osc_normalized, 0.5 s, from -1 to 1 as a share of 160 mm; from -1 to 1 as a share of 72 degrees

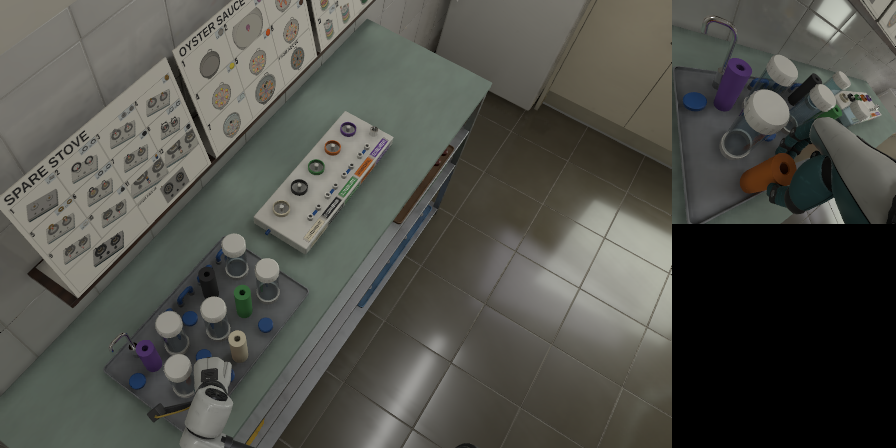R 528 -299 113, 0 0 -100, 43 -90 0, 33, tips 15 22 125, 24 71 126, 6 71 125, -10 40 66, -22 39 59. Base. Camera 251 21 1485, 8 -51 -86, -96 -27 8

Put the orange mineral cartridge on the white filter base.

[-0.006, -0.008, 0.050, 0.000, 0.000, 0.000, 0.65, 0.007, 0.071, -0.024, -0.004, -0.033, -0.014, 0.000, -0.027, -0.019, 0.001, -0.005, -0.027, 0.006, 0.000, -0.018, 0.000, 0.000, 0.000]
